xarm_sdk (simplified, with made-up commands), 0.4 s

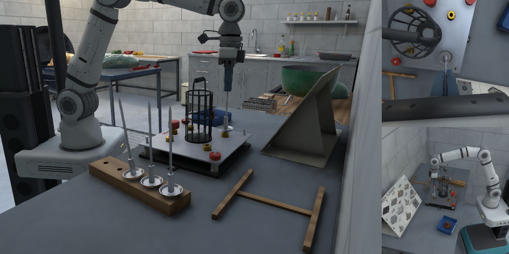R 592 -67 198, 0 0 -100, 19 98 0, 5. Base. Camera 565 -950 356, -9 94 -31, 99 10 1
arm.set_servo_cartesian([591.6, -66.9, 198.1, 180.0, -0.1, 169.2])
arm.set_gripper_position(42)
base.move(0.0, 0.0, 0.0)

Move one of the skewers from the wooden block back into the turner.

arm.set_servo_cartesian([590.9, -66.5, 190.4, 179.9, 0.0, 169.2])
arm.set_gripper_position(1)
